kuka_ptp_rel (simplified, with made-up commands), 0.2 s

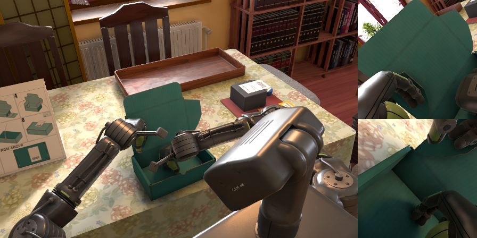R joints 84 28 -88 109 45 -92 77, 504 -84 770, 3 -16 -99, 100 -1 3, 38, tips 20 21 123, 23 75 126, 7 74 126, -10 40 66, -21 39 59. L joints 84 28 -70 99 57 -65 39, 557 -3 892, 21 -15 -97, -80 54 -26, 29, tips 15 -26 124, 24 -69 125, 6 -71 125, -10 -40 66, -21 -39 59. Torso joints 229. Base. Camera -176 300 1544, 69 -43 -58, -55 -83 -5

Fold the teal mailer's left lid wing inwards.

R: GRIP(37.6)
R: SET_thumb({thumb_x -1.2, thumb_y -1.1, thumb_z 0.6})
R: SET_index({index_x -0.4, index_y -1.1, index_z -0.5})
L: PTP_REL {A1 -1.18, A2 5.22, A3 1.32, A4 5.31, A5 2.11, A6 0.32, A7 -1.28}
L: GRIP(29.9)
